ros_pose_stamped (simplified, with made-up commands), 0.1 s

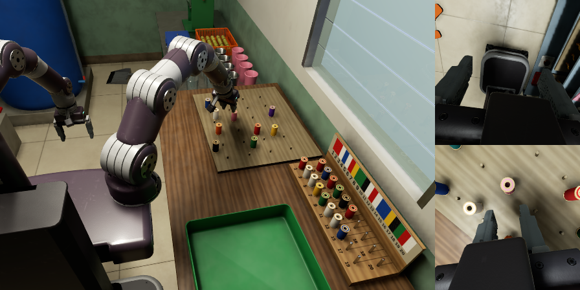R 520 -559 122, 36 -30 -88, -63 -78 1, 34. L 515 51 55, 0 0 -100, 0 -100 0, 94. Base. Camera -461 -263 862, 71 -18 -68, -21 -98 5
right_pose: {position: {x: 0.5202, y: -0.5590, z: 0.1218}, orientation: {x: 0.916, y: -0.320, z: 0.228, w: 0.084}}
right_gripper: {position: 0.0340}
left_pose: {position: {x: 0.5146, y: 0.0512, z: 0.0548}, orientation: {x: -1.000, y: 0.000, z: 0.000, w: 0.000}}
left_gripper: {position: 0.0940}
base: {forward: 0.0000, left: 0.0000, turn_left: 0.000}

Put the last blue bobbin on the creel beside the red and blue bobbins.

right_pose: {position: {x: 0.5736, y: -0.5388, z: 0.1190}, orientation: {x: 0.925, y: -0.285, z: 0.239, w: 0.074}}
left_pose: {position: {x: 0.5146, y: 0.0512, z: 0.0547}, orientation: {x: -1.000, y: 0.000, z: 0.000, w: 0.000}}
